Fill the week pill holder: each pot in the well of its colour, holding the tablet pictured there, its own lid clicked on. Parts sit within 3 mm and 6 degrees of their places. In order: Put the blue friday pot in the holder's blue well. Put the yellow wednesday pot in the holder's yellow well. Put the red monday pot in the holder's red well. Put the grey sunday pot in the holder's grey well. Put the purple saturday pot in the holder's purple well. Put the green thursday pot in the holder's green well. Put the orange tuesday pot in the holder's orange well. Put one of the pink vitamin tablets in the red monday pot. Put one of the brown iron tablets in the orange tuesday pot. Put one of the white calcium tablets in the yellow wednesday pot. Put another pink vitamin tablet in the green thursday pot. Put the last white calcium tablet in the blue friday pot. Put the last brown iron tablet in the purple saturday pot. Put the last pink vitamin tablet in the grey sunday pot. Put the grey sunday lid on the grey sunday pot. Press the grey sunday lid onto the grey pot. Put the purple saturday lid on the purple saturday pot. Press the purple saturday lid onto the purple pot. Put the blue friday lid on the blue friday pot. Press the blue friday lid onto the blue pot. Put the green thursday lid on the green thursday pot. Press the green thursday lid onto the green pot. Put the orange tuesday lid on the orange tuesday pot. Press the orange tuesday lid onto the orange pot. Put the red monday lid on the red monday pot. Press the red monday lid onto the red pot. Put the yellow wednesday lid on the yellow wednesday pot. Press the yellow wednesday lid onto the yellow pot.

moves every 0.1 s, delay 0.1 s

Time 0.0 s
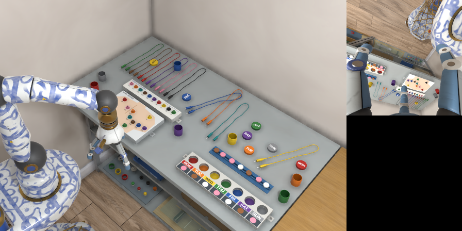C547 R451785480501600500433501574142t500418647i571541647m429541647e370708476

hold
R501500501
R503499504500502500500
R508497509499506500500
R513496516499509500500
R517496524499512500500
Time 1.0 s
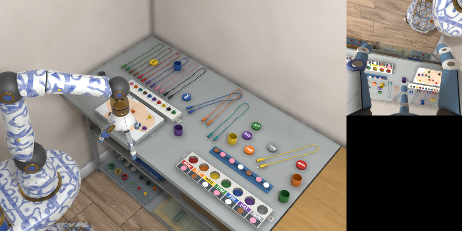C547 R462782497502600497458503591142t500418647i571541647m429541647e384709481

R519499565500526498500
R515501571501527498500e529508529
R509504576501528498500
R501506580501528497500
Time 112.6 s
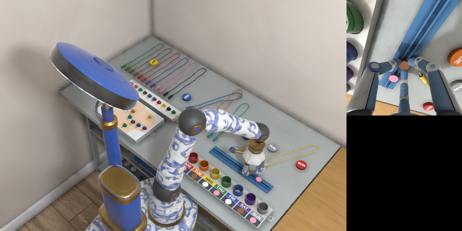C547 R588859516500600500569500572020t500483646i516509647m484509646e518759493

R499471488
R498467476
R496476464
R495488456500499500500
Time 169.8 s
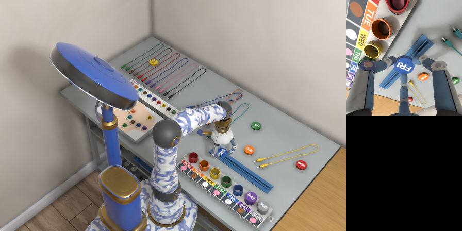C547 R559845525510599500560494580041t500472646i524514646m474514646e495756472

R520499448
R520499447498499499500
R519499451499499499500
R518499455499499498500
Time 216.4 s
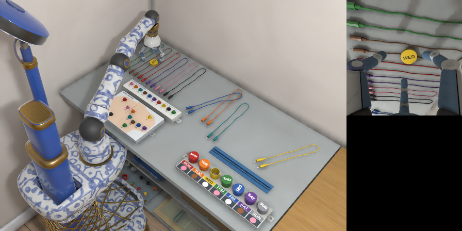C547 R477853700500600500591500542088t500448647i545526646m455526647e442806628

R502512505501500499500t500505500i495497500m505497500
R504524509t500511500i490494500m510494500
R503526508501500499500t500512500i490494500m510494500
R502519504t500502500i498499500m502499500
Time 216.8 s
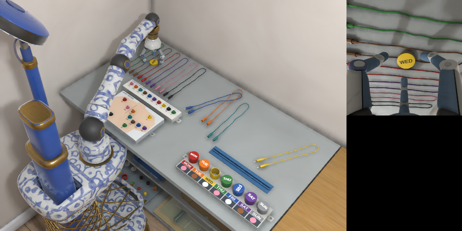C547 R478861702501600501591499542070t500458647i537522647m463522647e442809629

R500509501t500507498i491495498m509495498
R500504500501500500500t500503500i497498500m503498500
Rt500506499i494497499m507496499
Rt500510498i489494497m512493497
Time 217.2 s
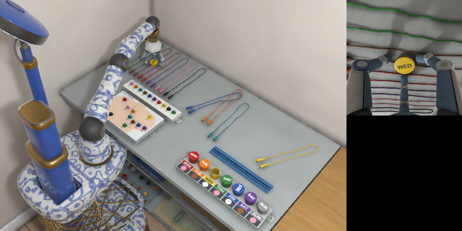C547 R478863702501600502591498542060t500462646i532519646m467519646e441808629

Rt500515496i484491495m517490495
Rt500514497i486492496m514492496
Rt500511498i489493497m512493497
hold
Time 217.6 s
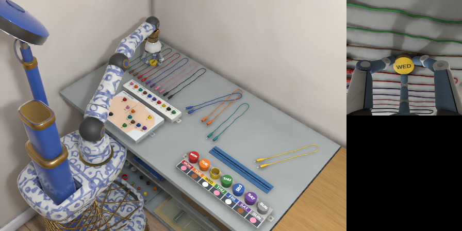C547 R478863703501600502591498542042t500470645i524514644m476514644e441808629

Ri488493496m512493496
hold
Ri488494496
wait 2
R501488500
R502474498
R505464487500499500500
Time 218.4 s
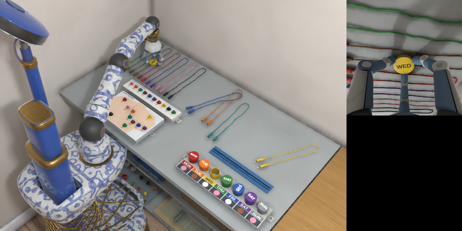C547 R478859703501600502591498542041t500470646i524514645m476514645e443808629

R510462474500498499500
R515472460499498499500
R518486451499498499500
R519495446499497499500
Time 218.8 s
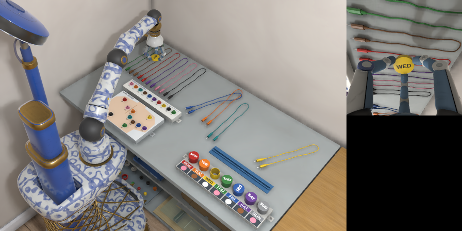C547 R483847690502600502590498544041t500470646i524514645m476514645e438789619

R520498444499497499500
R521500445499497499500e493470470
R521500446499497499500e495475472
R520499446499497499500e497479472
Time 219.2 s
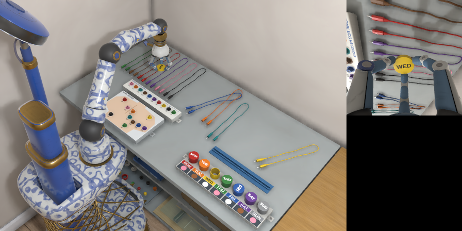C547 R491846667503600502588496548041t500470646i524514645m476514645e434774605

R520499446499497499500e500481472
R520500446498497499500
R520500447498497499500
R521500446499497499500
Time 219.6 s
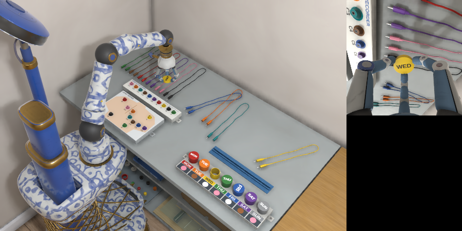C547 R500846644505600501585496552041t500470646i524514645m476514645e434767593

R521499447499497499500
R521499447499497499500i487495495
R520499448499497499500
R520499447499497499500
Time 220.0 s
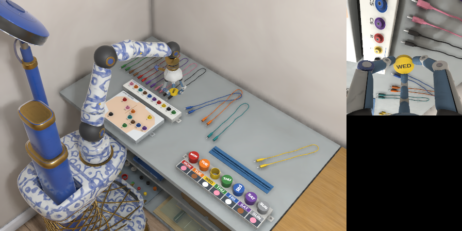C547 R508846621506600501583495556041t500470646i524515645m476514645e435763583

R521499446499497499500
R521500446499497499500
R520500447499496499500
R521499447499496498500
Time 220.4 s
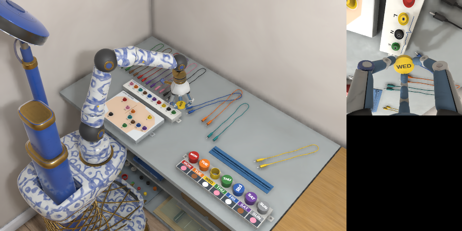C547 R517846598507600500580494560041t500471646i524515645m476514645e437761575

R521499448499497498500
R521500448499497499500
R521500447499497499500i488493495
R521500446499497499500
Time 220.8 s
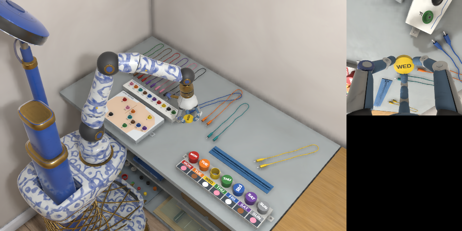C547 R524846578509600500577493564041t500471646i524515645m476514645e440762572

R520499446499497498500e518506496
R521499448499497498500e520507495
R521500447499497498500
R521500446499498499500
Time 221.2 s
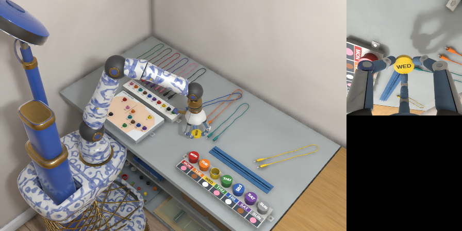C547 R534846552511599499573492568041t500471646i524515645m476514645e451765568

R521500447499498499500
R521500446499497498500
R521500446499497498500
R520499449499498498500
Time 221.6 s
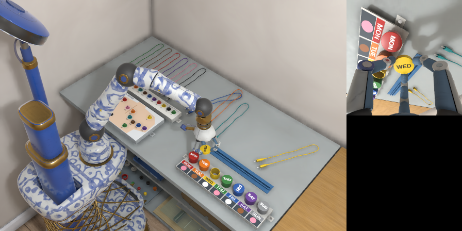C547 R542846529512599499570492571041t500470646i524515645m476514645e463771560

R518500456500498499500
R513500466500498499500
R509500475499498499500
R505499488
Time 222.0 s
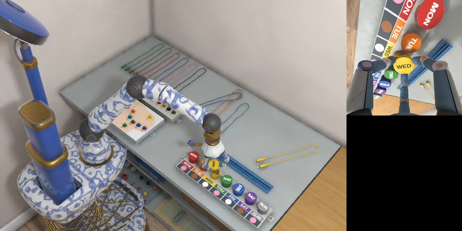C547 R549846512513599499568492573041t500470646i524515645m476514645e471777552

Rm513494495
R500500500500500499500
hold
hold
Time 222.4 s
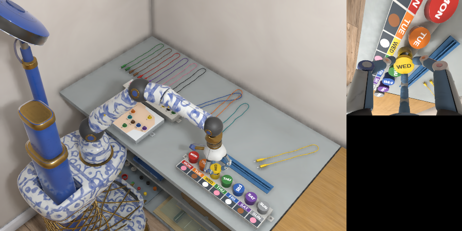C547 R550846510514599499567492574041t500471646i524515645m476515645e471777552

hold
R499505502
R498510504
R499511503
